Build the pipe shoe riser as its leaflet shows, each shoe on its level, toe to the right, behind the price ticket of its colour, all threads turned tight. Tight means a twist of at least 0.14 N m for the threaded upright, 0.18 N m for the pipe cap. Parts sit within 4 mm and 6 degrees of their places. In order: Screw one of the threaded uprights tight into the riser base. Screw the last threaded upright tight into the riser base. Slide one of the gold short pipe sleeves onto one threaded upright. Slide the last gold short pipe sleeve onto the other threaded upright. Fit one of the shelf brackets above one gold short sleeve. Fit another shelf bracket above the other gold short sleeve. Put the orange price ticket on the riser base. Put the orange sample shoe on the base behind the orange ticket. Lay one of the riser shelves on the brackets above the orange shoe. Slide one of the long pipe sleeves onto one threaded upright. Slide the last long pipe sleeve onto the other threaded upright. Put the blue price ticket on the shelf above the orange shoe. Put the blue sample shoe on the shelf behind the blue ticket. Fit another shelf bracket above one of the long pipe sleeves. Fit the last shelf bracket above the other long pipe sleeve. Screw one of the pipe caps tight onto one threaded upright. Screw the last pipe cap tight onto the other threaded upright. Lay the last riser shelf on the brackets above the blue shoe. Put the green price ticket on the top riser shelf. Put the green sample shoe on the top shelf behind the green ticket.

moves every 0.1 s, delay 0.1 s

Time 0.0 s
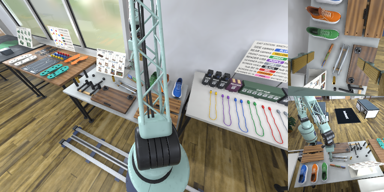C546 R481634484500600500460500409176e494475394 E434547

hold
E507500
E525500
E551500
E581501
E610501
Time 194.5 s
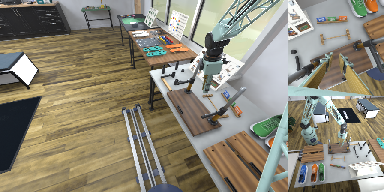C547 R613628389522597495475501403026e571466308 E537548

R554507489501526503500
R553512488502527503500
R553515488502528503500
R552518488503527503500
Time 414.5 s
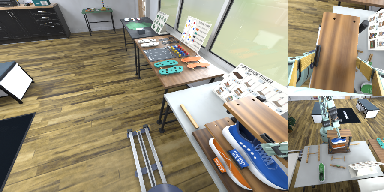C547 R617585283493597522595501530156e548431208 E537548

hold
hold
hold
hold
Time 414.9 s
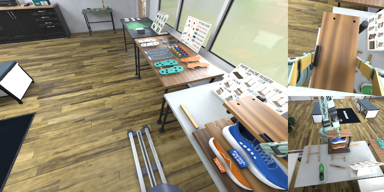C547 R617585283493597523595500530156e548431208 E537548

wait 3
R500499500
R499501500
R499502500
R500502500
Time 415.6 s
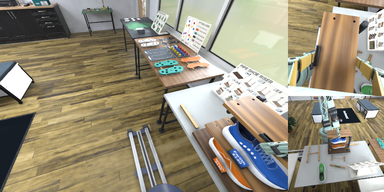C547 R617586283493597523595500530156e549431209 E537548

R501502500
R501502500
R501503500
R500503499
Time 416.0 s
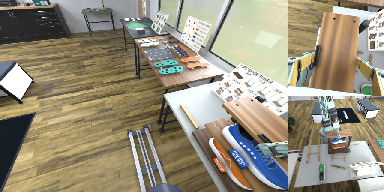C547 R617587283493597523595500530156e550431209 E537548

R500503500
R500503500
R500504500
R499504499
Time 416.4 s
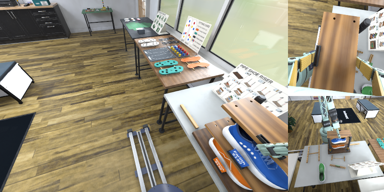C547 R618589283493597523595500530156e551431210 E537548

R499503499
R500503499
R500504499
R500504499
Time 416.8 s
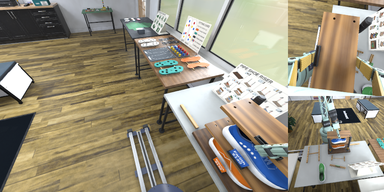C547 R617591283493597523595500530156e552431211 E537548

R500503500
hold
R500499500500500500500
hold
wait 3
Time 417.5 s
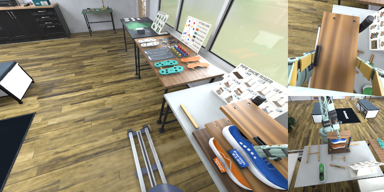C547 R617593283493597523595500530156e553431212 E537548

hold
R500500500500500500514
hold
hold
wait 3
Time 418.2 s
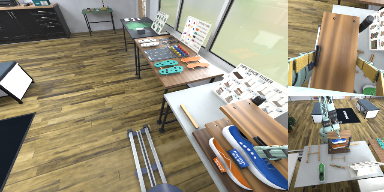C547 R617593283493597523595500530170e553431212 E537548

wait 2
R500488500
R501474500
R502463500
R507464501499502500500
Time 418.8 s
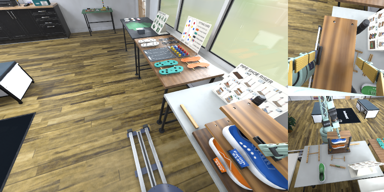C547 R618585283493597523595500530170e550431209 E537548

R523482502498509501500
R541501504497515500500
R554505507494516500500
R553492508491513499460
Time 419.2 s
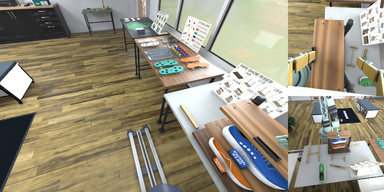C547 R629580284496598521599501516170e549431209 E537548

R551479511489510498460
R548477512488506498460
R548493511490504498500
R550517509492503498460
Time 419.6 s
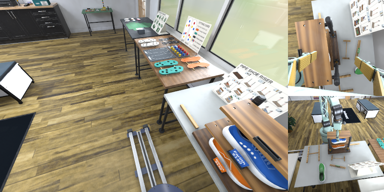C547 R650572288498600507600502503153e565432220 E537548

R547534506495502498460
R542541505497501498460
R538545503499501498460
R536547503499500497460
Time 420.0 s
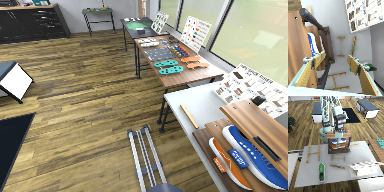C547 R669585291497600500600503500095e586437234 E537548

R534548502500500497460
R533549502500500497460
R533549501501501497466
R533549501
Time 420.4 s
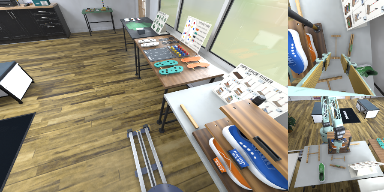C547 R683605292498600499600502500038e605445244 E537548

R532549501
R532550502
R532549501
R532549501
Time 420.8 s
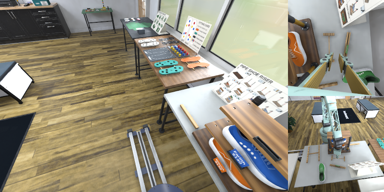C547 R696626293498600499600502499025e624456252 E537548

R531547502
R529544502
R523536500
R518528500
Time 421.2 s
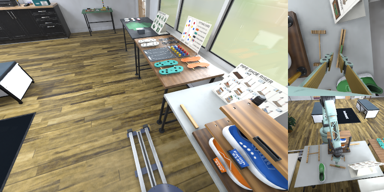C547 R709645293498600499600502499025e641469258 E537548

R511518500
R507511501
R503505501
R501502500500501499500
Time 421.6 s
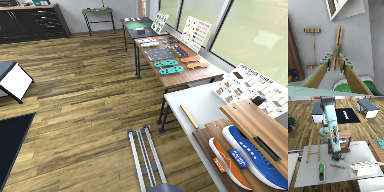C547 R713651293499600500600501499025e648475260 E537548

R500500500
hold
hold
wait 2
R501510501500499500500
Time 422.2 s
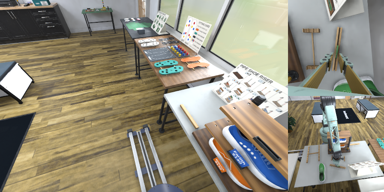C547 R713652294500600500600500498025e648475260 E537548

R502521502
R503527502501499500500
R501523501
R500516500
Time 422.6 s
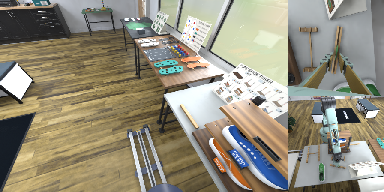C547 R714659294499600500600501500025e652479262 E537548

R500511500
hold
R500502500
hold
